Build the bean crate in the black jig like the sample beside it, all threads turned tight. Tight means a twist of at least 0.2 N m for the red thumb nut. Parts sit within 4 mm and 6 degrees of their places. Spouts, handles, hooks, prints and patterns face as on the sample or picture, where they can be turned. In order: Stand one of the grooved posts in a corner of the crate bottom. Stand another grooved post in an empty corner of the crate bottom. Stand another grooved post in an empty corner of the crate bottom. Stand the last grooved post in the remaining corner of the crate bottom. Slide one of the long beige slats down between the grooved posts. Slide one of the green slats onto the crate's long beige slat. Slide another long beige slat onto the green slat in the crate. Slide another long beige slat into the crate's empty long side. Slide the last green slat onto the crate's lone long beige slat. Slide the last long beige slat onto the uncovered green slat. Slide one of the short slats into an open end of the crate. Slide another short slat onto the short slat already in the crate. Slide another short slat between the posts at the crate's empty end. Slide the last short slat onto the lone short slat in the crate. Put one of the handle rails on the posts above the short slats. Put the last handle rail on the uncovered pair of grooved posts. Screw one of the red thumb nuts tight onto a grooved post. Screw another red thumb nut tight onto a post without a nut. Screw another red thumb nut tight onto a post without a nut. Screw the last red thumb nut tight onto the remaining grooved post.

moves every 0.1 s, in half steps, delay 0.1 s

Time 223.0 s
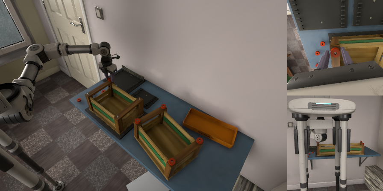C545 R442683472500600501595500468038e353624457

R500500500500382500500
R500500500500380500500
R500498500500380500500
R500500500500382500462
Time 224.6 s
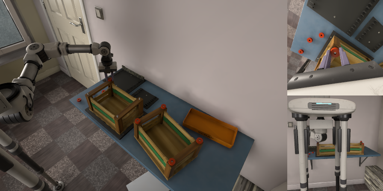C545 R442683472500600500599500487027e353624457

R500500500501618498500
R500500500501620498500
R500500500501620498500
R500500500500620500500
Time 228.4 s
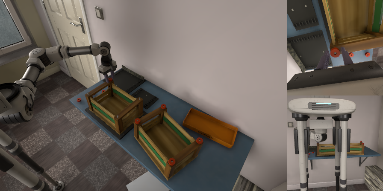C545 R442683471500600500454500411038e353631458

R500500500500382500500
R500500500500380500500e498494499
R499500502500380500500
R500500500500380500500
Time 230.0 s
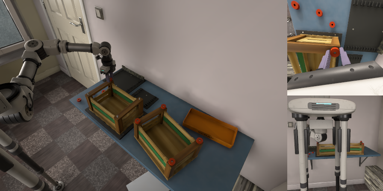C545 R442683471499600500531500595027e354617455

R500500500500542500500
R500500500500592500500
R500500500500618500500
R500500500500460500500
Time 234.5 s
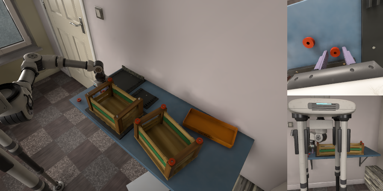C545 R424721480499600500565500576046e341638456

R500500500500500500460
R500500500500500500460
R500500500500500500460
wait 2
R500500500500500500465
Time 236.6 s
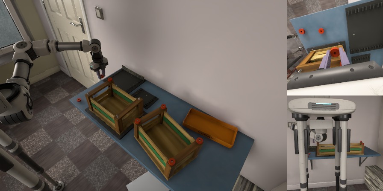C545 R429677476500600501565500576027e342616453

R559440453500498500500
R574468442
R580490437498498499500
R586502433498498499500
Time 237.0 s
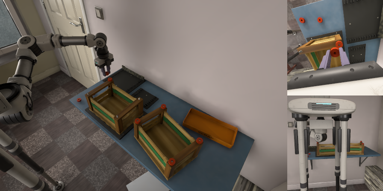C545 R443669465500600501564500577027e354611453

R586504433
R584504432500498500500e582502498
R583502434e585504494
R584502435e584502489
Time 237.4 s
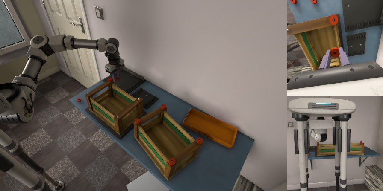C545 R461669451499600500563500578027e372611452

R584502432e586500483
R584504432500498500500e587504479
R584504432
R582508435
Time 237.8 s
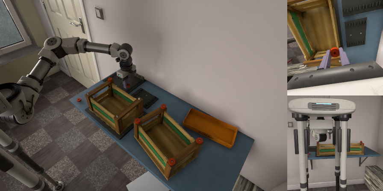C545 R479670437499600500562501578027e390611448

R578512440501498498500
R559518453
R538522469
R519522487
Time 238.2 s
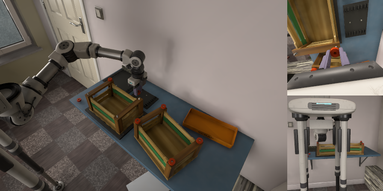C545 R492674427499600501561500579027e404613442

R507516495
R501510498
hold
hold
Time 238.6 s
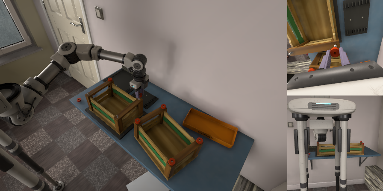C545 R493676426500600501561500579027e405615442

hold
R499502502
R498504506
R496508507
R496510507
R499510504
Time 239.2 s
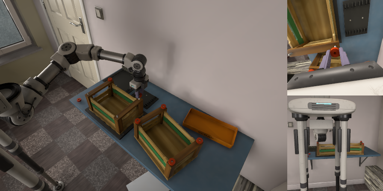C545 R492677427500600501561500579027e404615443

R500510503
R500512500
R500512500
R500512500
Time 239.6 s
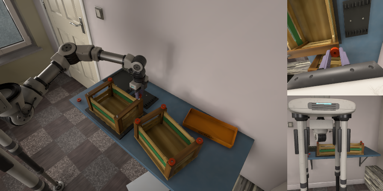C545 R492679427499600501561500579027e404616443

R500512500
R500512500
R499516502
R500512500500510500500
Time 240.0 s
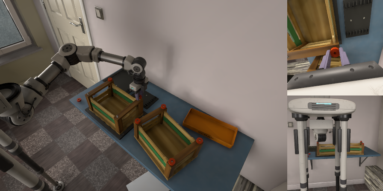C545 R492682427500600501561500579027e404618444

R500506500500548500500
R500502500500588500500
R499502502500606500500
R499502502500610500500
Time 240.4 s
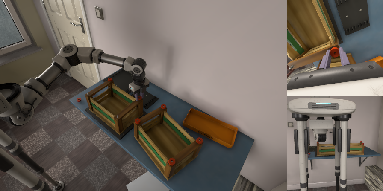C545 R492683427500600501588500547027e404620444

R499502502500610500500
R500502500500610500500
R502502501500610500500
R502502501500610500500
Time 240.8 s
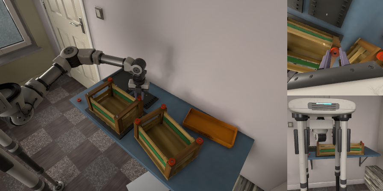C545 R492683427500600500595500470027e404623445

R502502501500610500500
R502502501500610500500
R500502500500610500500
R500502500500610500500
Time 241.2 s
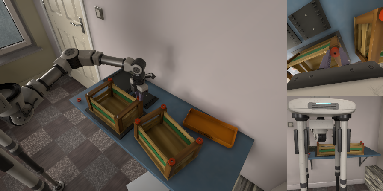C545 R492683427500600500545500411027e404626446

R500502500500610500500
R500502500500610500500
R500502500500610500500
R501502498500610500500
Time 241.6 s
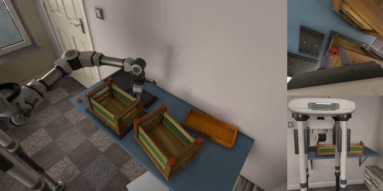C545 R492683428500600500468500405027e404628446

R501502498500610500500
R501502498500610500500
R501502498500610500500
R501502498500610500500
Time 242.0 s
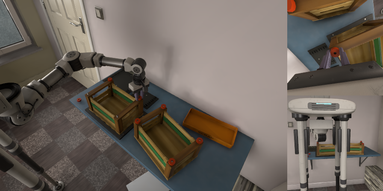C545 R492683428500600500410500457027e404630446

R500502497500610500500
R500502497500610500500
R498502499500610500500e502516501
R500502500500610500500
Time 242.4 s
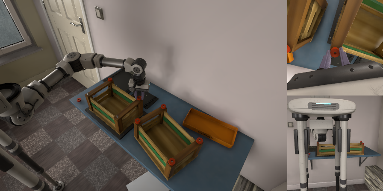C545 R492683428499600500406500534027e405632446

R500502500500610500500
R500502500500610500500
R500502500500610500500
R500502500500600500500
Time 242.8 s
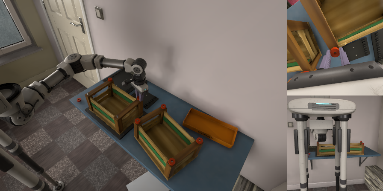C545 R492683427499600500458500591027e405633446

R500502500500562500500
hold
hold
R499502502500500500511
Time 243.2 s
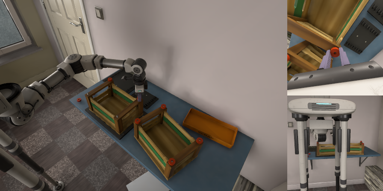C545 R492683427499600500495500600027e405634446

hold
hold
hold
hold
R501498498500470500500
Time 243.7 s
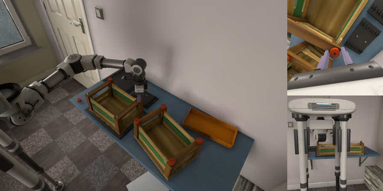C545 R492683428499600500495500600038e405634446

R501498498500424500500
R500498500500392500500
R500500500500382500500
R500500500500382500500
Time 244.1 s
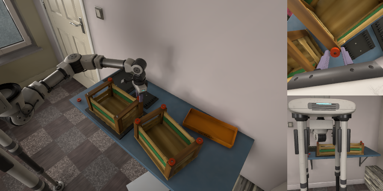C545 R492683428499600500442500582038e405632446

R500500500500382500500
R500498500500382500500
R500500500498380499500e499498502
R500500500498380499500
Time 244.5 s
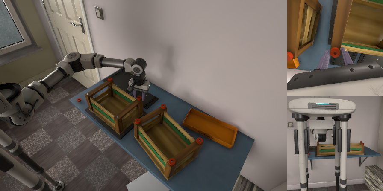C545 R492683427499600500400500510038e405631446

R500500500500382500500
R500500500500382500500
R500500500500382500500
R500500500500382500500
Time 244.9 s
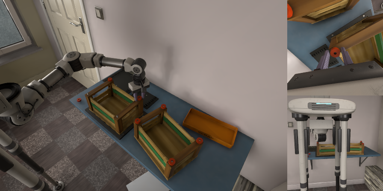C545 R492683427500600500428500431038e404629446

R500500500500382500500
R500500500500382500500
R500500500498380499500e500496500
R500500500498380499500
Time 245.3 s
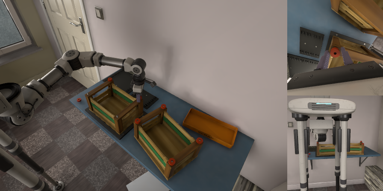C545 R492683427500600500504500400038e404627446

R500500500500382500500
R500498500500382500500
R500500500500382500500
R499500502500382500500
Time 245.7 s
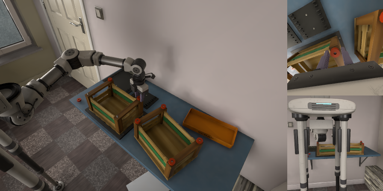C545 R492683427501600500579500438038e404624446

R500500500500382500500
R500500500500382500500
R500500500500380500462
R500500500498380499500
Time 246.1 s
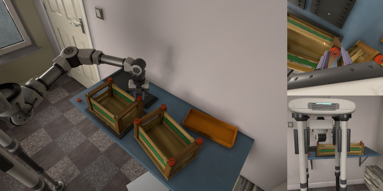C545 R492683428500600501598500519038e404621445

R500500500498382499500
R500500500499412502500
R500498500499458502500
R500500500500518500500
